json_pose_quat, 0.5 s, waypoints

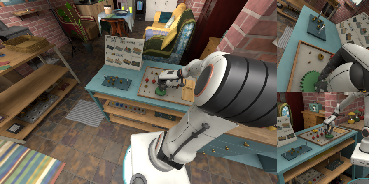R 492 -92 73, 4 4 -100, 67 74 5, 0, tips 22 52 177, 23 77 178, 9 61 99, -14 57 89, -30 57 80. Base. Head -6 51. Camera 16 148 645, 62 -6 -78, -10 -100 0
{"arm": {"position": [0.492, -0.092, 0.073], "rotation": [0.011, 0.360, 0.933, 0.023], "gripper": 0.000, "thumb": [0.022, 0.052, 0.177], "index": [0.023, 0.077, 0.178], "middle": [0.009, 0.061, 0.099], "ring": [-0.014, 0.057, 0.089], "little": [-0.030, 0.057, 0.080]}, "base": [0.000, 0.000, 0.000], "head": [-0.100, 0.896]}

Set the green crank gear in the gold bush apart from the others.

{"arm": {"position": [0.493, -0.090, 0.106], "rotation": [0.011, 0.357, 0.934, 0.023], "thumb": [0.023, 0.059, 0.175], "index": [0.024, 0.070, 0.176], "middle": [0.009, 0.061, 0.092], "ring": [-0.014, 0.058, 0.082], "little": [-0.030, 0.058, 0.074]}, "head": [-0.101, 0.895]}
